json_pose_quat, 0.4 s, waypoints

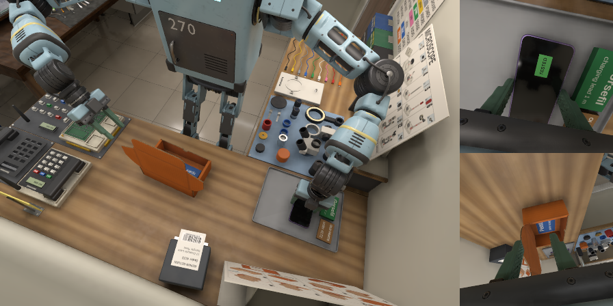R 432 -141 969, 4 62 -78, -100 6 0, 43. L 374 523 817, -1 0 -100, 5 100 -1, 71. Base. Camera 761 335 1612, -52 -14 -85, -35 93 7
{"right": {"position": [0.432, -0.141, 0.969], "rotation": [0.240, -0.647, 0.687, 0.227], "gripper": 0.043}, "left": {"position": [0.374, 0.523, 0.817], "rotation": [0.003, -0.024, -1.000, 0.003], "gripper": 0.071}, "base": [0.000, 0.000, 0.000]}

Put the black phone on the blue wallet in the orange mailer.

{"left": {"position": [0.388, 0.497, 0.877], "rotation": [0.000, -0.148, -0.989, 0.004], "gripper": 0.061}}
